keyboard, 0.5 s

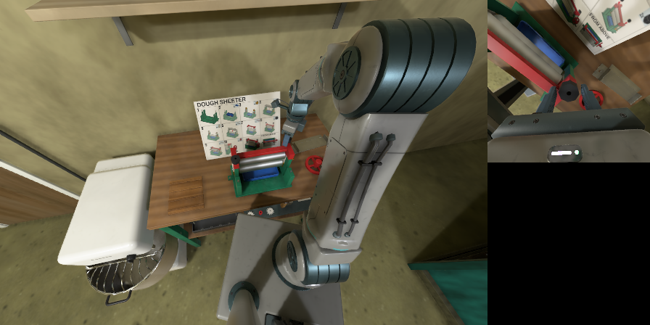R 192 532 476, 1 100 0, 50 0 87, 48. Base. Head 11 56. Camera 735, 0 83 55, 100 0 0

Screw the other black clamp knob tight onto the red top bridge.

> q59
